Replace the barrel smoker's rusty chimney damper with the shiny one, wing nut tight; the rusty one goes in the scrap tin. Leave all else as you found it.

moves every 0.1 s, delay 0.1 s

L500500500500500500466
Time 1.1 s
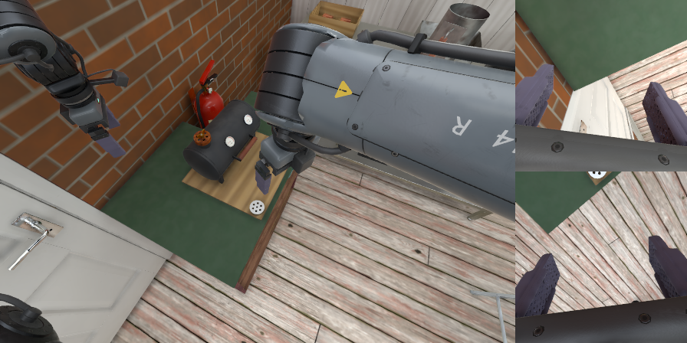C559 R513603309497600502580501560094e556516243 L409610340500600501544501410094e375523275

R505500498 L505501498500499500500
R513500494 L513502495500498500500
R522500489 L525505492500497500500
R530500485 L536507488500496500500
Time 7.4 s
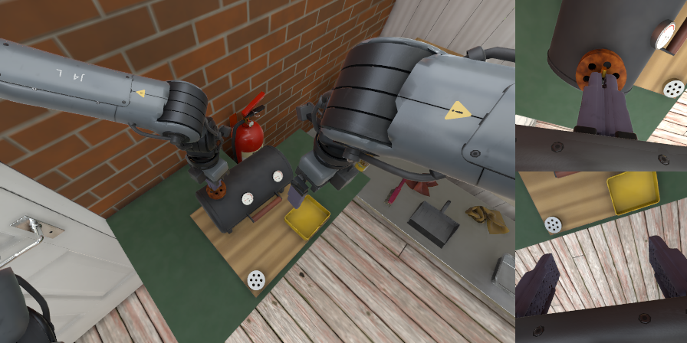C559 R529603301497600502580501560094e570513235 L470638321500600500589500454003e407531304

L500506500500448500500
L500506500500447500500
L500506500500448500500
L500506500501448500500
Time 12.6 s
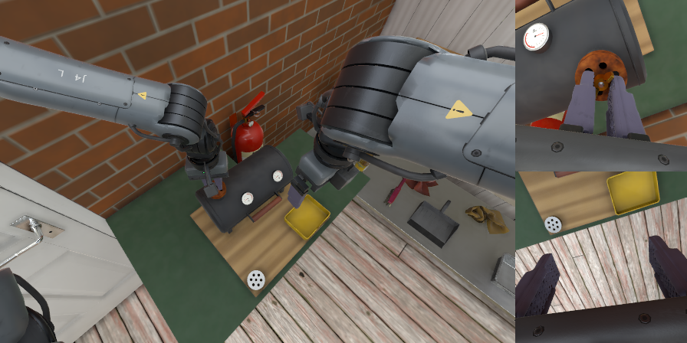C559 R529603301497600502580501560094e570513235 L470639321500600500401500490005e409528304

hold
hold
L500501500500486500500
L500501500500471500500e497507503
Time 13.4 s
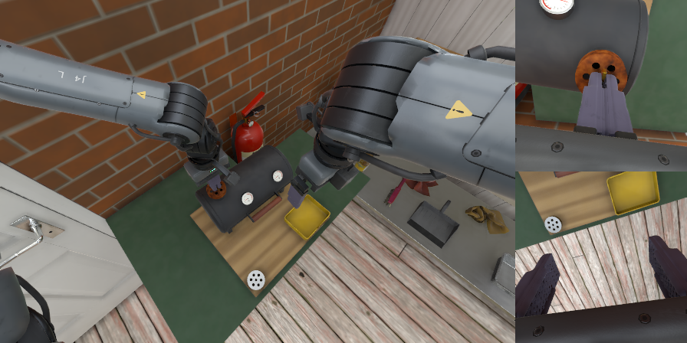C559 R529603301497600502580501560094e570513236 L470639321500600500446500416003e407532305

L500501500500446500500
L500501500500446500500e496509503
L500501500500446500500
L500501500500447500500
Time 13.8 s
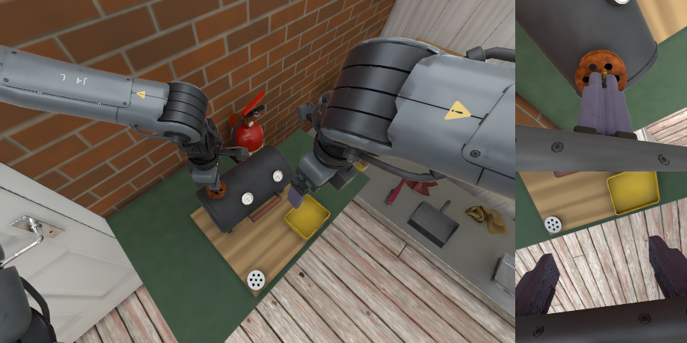C559 R529603301497600502580501560094e570513236 L470639321500600500515500401003e406535306

L500501500500447500500e496507502
L500501500500446500500
L500501500500446500500
L500501500500446500500e497508503
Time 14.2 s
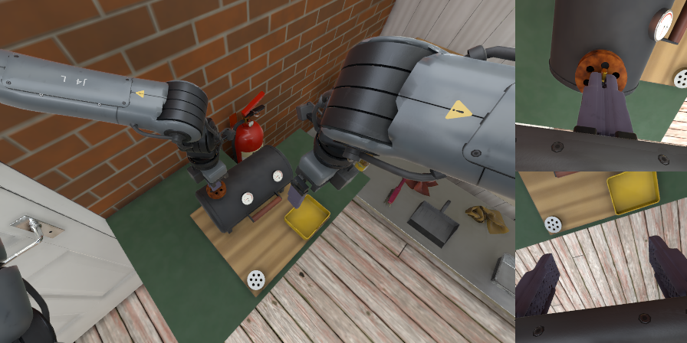C559 R529603301497600502580501560094e570513235 L470639321500600500582500443003e404538307

L500501500500446500500e500501501
L500501500500447500500
L500501500500447500500
L500501500500446500500
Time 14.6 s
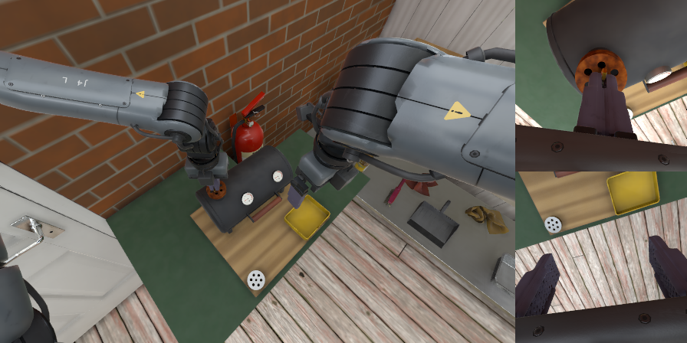C559 R529604301497600502580501560094e570513236 L470639321500600500598500522003e404539307

L500501500500446500500
L500501500500447500500e502497499
L500501500500447500500
L500501500500446500500
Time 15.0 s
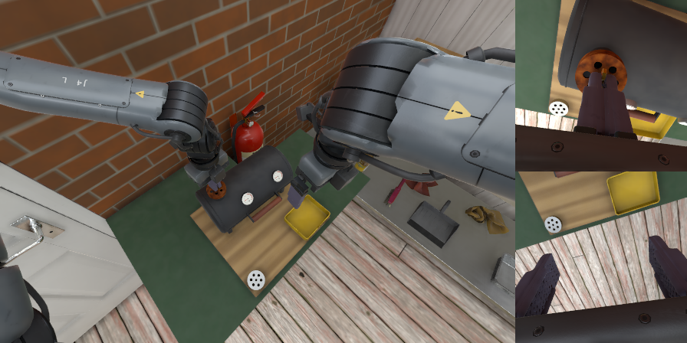C559 R529603301497600502580501560094e570513236 L470639321500600500551500586003e404538307

L500501500500446500500
L500501500500447500500e502497499
L500501500500447500500
L500501500500446500500
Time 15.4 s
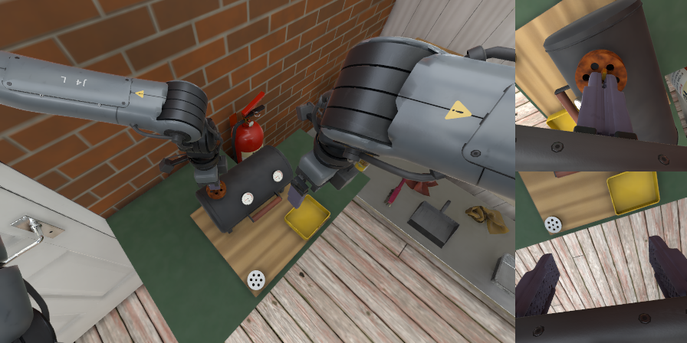C559 R529603301497600502580501560094e570513235 L470639321500600500461500592003e404538307

L500501500500446500500
L500501500500448500500
L500501500500456500500e501498500
L500501500500467500540
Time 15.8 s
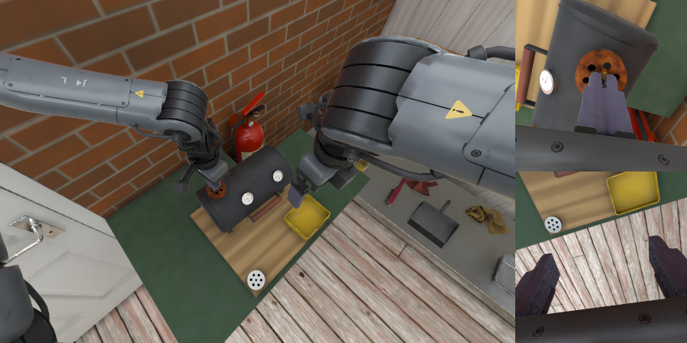C559 R529603301497600502580501560094e570513236 L470639321500600500413500549003e404538307

L500501500500483500540
L500501500500499500540
L500501500500514500540
L500501500500527500540
